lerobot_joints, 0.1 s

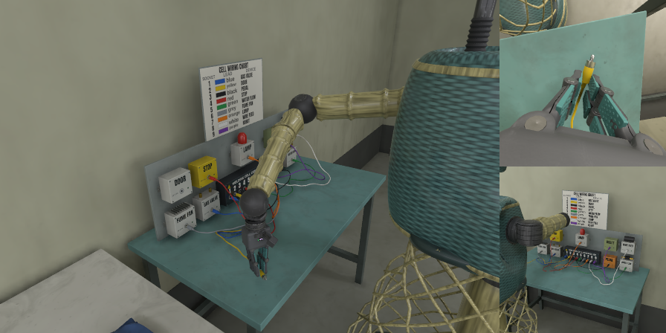R joints 84 -7 66 96 -95 -65 -50, 478 320 62, -7 4 -100, 44 90 1, 14. Torso joints 754. Base. Camera -26 971 775, 58 -71 -40, -79 -61 -3
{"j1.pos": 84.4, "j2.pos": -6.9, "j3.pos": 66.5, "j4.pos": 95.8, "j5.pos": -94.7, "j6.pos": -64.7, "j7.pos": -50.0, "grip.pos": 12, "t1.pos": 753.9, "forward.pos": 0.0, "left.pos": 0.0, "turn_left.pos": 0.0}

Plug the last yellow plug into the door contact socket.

{"j1.pos": 85.6, "j2.pos": -5.3, "j3.pos": 69.2, "j4.pos": 96.5, "j5.pos": -93.9, "j6.pos": -66.6, "j7.pos": -36.4, "grip.pos": 7, "t1.pos": 757.7, "forward.pos": 0.0, "left.pos": 0.0, "turn_left.pos": 0.0}
